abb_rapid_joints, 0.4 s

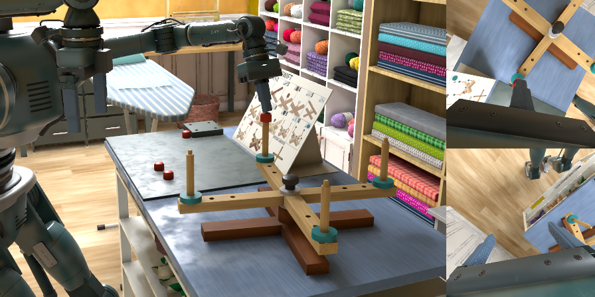R joints -7 126 28 110 -50 93 -148, 353 -326 360, 0 0 -100, 0 100 0, 110. L joints 97 41 -86 72 -83 80 -14, 608 231 239, 25 -25 -94, -70 -71 0, 0. Torso joints 397. Base. Camera 744 -1241 634, -16 93 -33, 99 17 0
T_ROB_R: MoveAbsJ [-7.5,126.4,28.3,109.6,-49.9,92.9,-147.6], vmax, fine, tool0;
T_ROB_R: g_MoveTo 110.0;
T_ROB_L: MoveAbsJ [96.7,41.5,-85.8,72.3,-82.7,79.6,-13.6], vmax, fine, tool0;
T_ROB_L: g_MoveTo 0.0;
Set_torso [397.3];
Set_base [0.0,0.0,0.0];

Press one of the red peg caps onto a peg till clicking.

T_ROB_R: MoveAbsJ [-7.9,126.6,28.4,109.3,-49.9,92.7,-147.7], vmax, fine, tool0;
T_ROB_L: MoveAbsJ [93.4,44.4,-85.1,74.4,-82.1,75.4,-14.8], vmax, fine, tool0;
T_ROB_L: g_MoveTo 0.1;
Set_base [0.0,0.1,0.0];
